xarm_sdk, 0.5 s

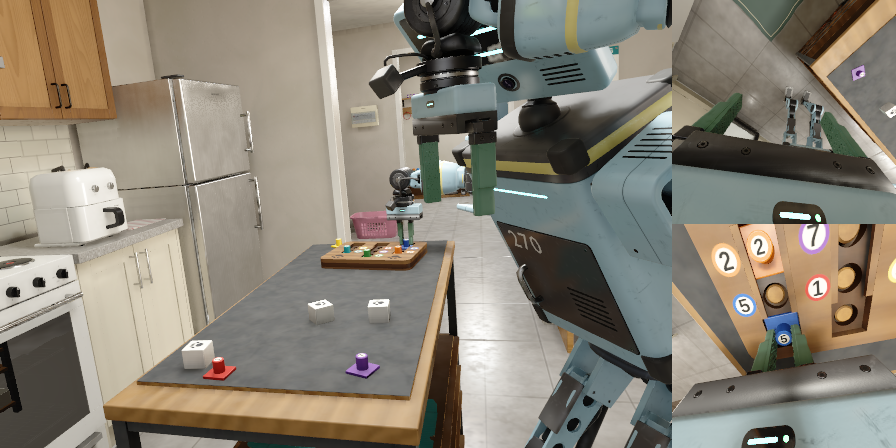R 84 -737 898, 0 0 -100, 78 -63 0, 21. L 421 264 1188, 0 0 -100, 0 -100 0, 110. Base. Camera 691 778 1275, -23 -96 -18, -96 25 -10
right.set_servo_cartesian([84.1, -737.5, 897.7, 179.7, 0.1, 51.3])
right.set_gripper_position(160)
left.set_servo_cartesian([421.3, 263.5, 1188.1, 180.0, 0.0, 0.1])
left.set_gripper_position(850)
base.move(0.0, 0.0, 0.0)

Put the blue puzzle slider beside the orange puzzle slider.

right.set_servo_cartesian([90.8, -728.5, 896.8, 180.2, -0.1, 51.2])
right.set_gripper_position(113)
left.set_servo_cartesian([421.3, 263.7, 1187.9, 180.0, 0.0, 0.1])
